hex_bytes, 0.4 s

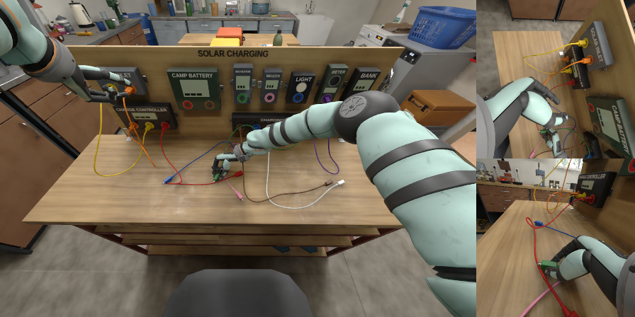R -76 494 332, -33 79 -52, -84 0 54, 0, tips 13 30 104, 13 50 105, 5 36 61. L -261 175 357, 55 46 70, 64 -77 0, 11, tips 13 -23 104, 13 -56 105, 6 -36 62. Base. Head 0 42. Camera 506, 0 76 65, 100 0 0

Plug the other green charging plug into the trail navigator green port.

7F47F9618800800800FFF7FB7DB8167FB8238148018027E2800800800800800800DC6800800800800800800800800800800800800800800
